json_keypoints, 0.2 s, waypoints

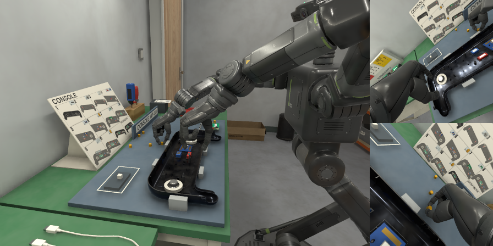R 614 10 30, 0 0 -100, 96 28 0, 2, tips 15 33 124, 16 56 126, 7 44 67, -10 40 60, -21 40 54. L 420 310 166, 0 0 -100, -100 0 0, 25, tips 15 -19 125, 15 -74 126, 7 -44 74, -10 -40 66, -21 -39 60. Base. Camera 339 879 428, 18 -93 -32, -98 -19 1
{"right": {"points": [613.9, 9.8, 150.1, 603.7, 7.0, 30.1, 624.8, 13.1, 30.2], "thumb": [15.0, 33.0, 124.2], "index": [16.0, 55.8, 125.6], "middle": [6.6, 44.3, 67.0], "ring": [-9.8, 40.1, 59.6], "little": [-21.2, 40.1, 53.7]}, "left": {"points": [419.8, 310.7, 286.2, 397.8, 310.4, 166.1, 442.4, 310.2, 166.3], "thumb": [15.0, -19.4, 124.6], "index": [15.1, -74.5, 125.6], "middle": [6.5, -43.6, 74.1], "ring": [-9.7, -39.9, 65.9], "little": [-21.3, -39.2, 59.8]}, "base": [0.0, 0.0, 0.000]}

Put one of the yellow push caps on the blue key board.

{"right": {"points": [613.9, 9.7, 151.9, 604.8, 7.1, 31.8, 624.0, 12.5, 31.9], "thumb": [15.3, 38.8, 122.9], "index": [16.3, 51.6, 124.3], "middle": [6.5, 44.2, 65.8], "ring": [-9.8, 42.1, 58.6], "little": [-20.7, 41.0, 52.9]}, "left": {"points": [419.8, 310.8, 286.1, 397.8, 310.5, 166.1, 442.5, 310.2, 166.2], "thumb": [14.8, -19.7, 124.8], "index": [15.1, -75.0, 125.7], "middle": [6.6, -43.5, 73.7], "ring": [-9.8, -40.1, 65.3], "little": [-21.2, -39.2, 59.8]}, "base": [0.0, 0.1, 0.000]}
